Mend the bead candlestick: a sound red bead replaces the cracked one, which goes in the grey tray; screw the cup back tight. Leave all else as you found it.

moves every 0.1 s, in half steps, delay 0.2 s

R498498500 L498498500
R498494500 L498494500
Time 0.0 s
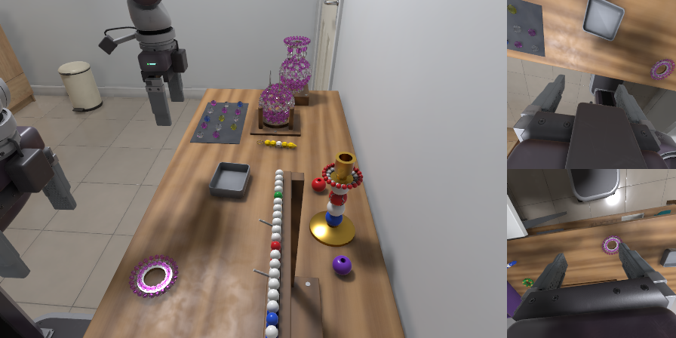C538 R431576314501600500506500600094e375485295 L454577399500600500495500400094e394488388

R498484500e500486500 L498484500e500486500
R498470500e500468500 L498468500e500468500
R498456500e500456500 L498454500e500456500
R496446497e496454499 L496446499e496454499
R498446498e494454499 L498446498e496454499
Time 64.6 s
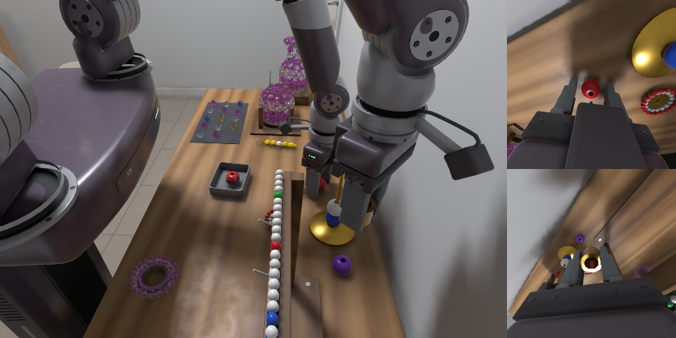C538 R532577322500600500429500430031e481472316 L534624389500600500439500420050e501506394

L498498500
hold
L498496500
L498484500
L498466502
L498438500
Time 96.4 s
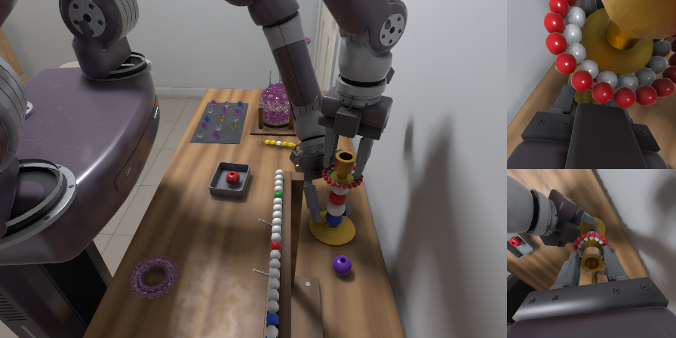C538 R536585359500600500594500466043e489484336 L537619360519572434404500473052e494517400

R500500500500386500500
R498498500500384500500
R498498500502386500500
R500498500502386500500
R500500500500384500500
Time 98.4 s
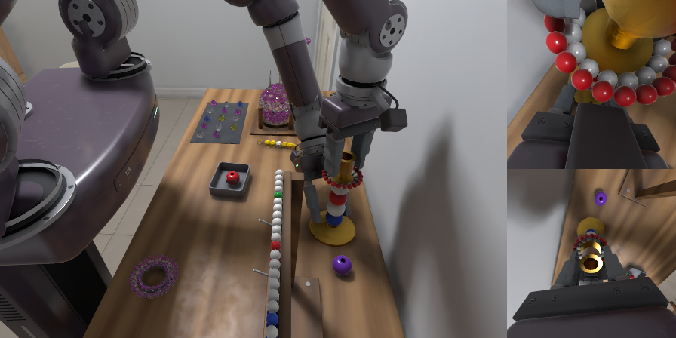C538 R536585359500600500419500441039e489485336 L537619360519572433404500473052e494517401

R498498498500536500500 L496510499
R498498498500586500500
R498498498500610500500
R498498498500616500500
R498498498498616502500
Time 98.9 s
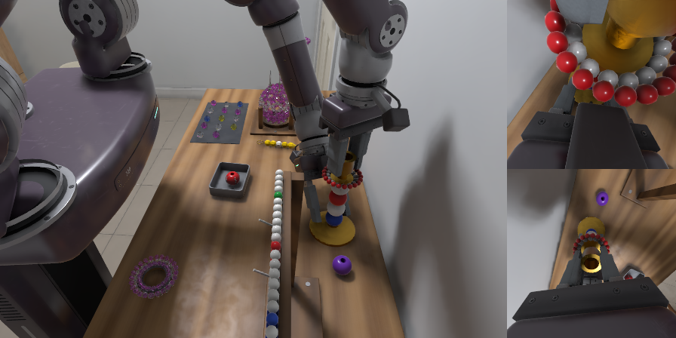C538 R536585359500600500403501474032e488484335 L537619360518572433404500473052e494517401

R498498498498614502500
R498498498500614502500
R498498498500614502500
R498498498500616502500 L496512499
R498498498500616502500
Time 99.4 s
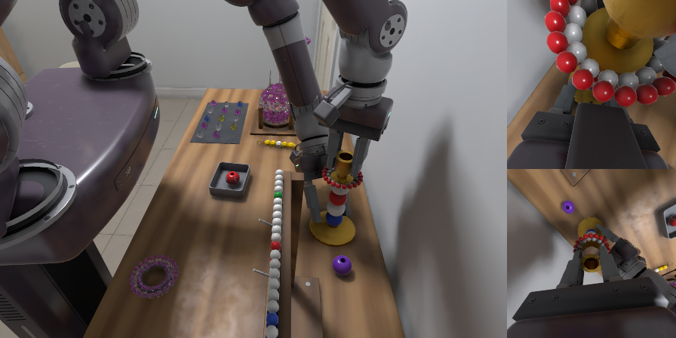C538 R536586359501600500428500570032e488484335 L537619360518572433404500473052e494517401

R498498498500614502500
R498498498500614502500
R498498498500614502500
R498498498500616502500
R498498498500616502500
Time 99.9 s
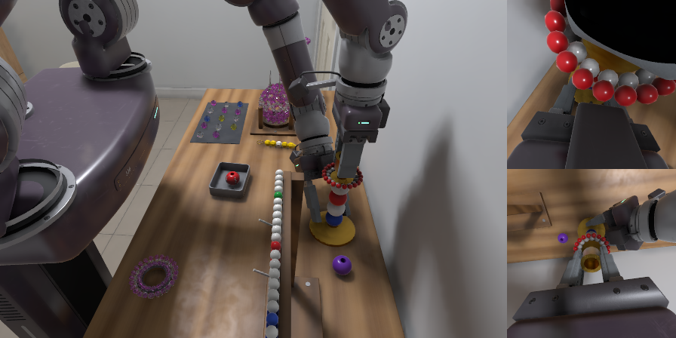C538 R536586359500600500523500597032e489484335 L537619360519572433404500473052e494517401

R498498498500614502500
R498498498498614502500
R498498498498616502500
R498498498498616502500
R498498498498614502500
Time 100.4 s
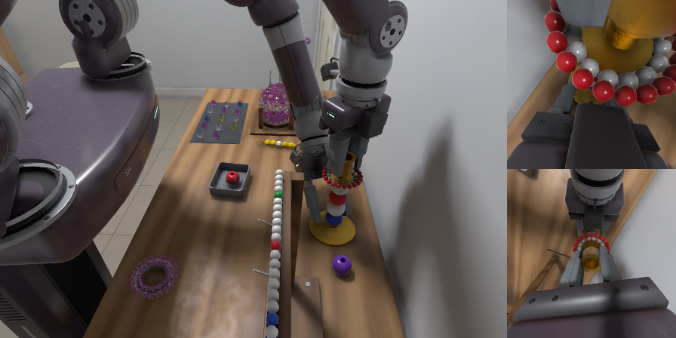C538 R536586359500600500596499529032e489484335 L537619360518572433404500473052e494517401

R498498498500614502500
R498498498500608502500
R498498500500568502500
R498498500500528502500
hold
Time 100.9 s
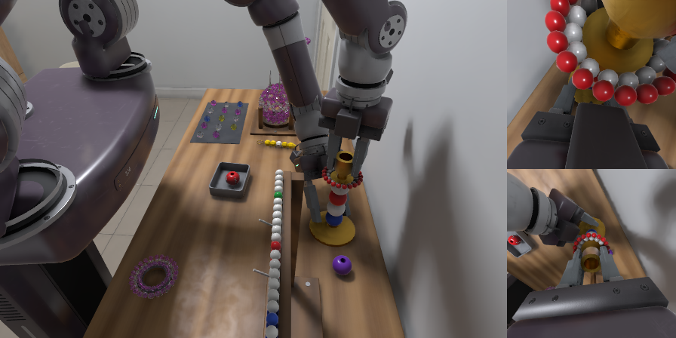C538 R536586359501600500582500443032e489484335 L537619360518572433404500473052e494517401

hold
R498498498500502502511
R498498498500498502500
R498498500500458502500
R500500500500414500500
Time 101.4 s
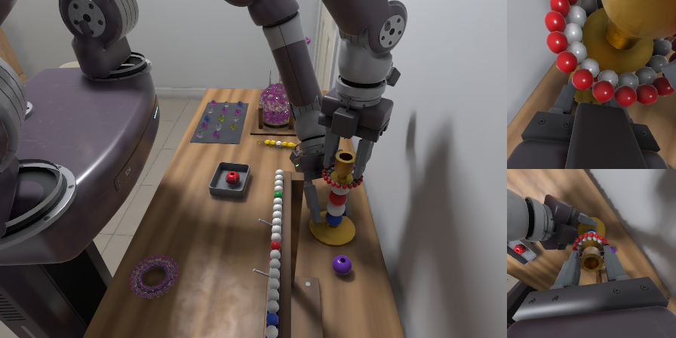C538 R536585359500600500581500441043e489484335 L537619360518572433404500473052e494517401

R500500500500390500500
R498500500502386500500
R498498500502386500500
R500498500502386500500
R500498500500384500500
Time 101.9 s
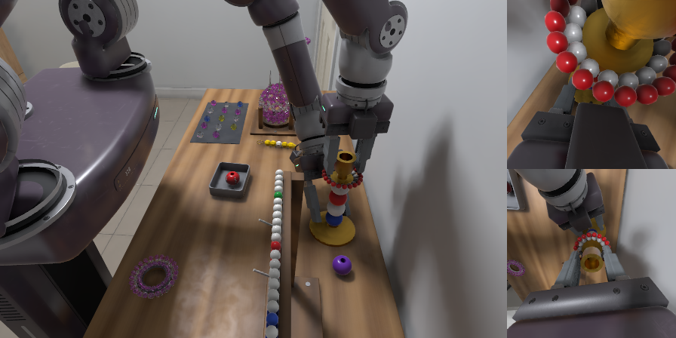C538 R536586359500600500596500527043e489485335 L537619360518572433404500473052e494517401

R500500500500386500500
R498500500500386500500
R498500500502384500500
R500498500502384500500
R500498498500386500500
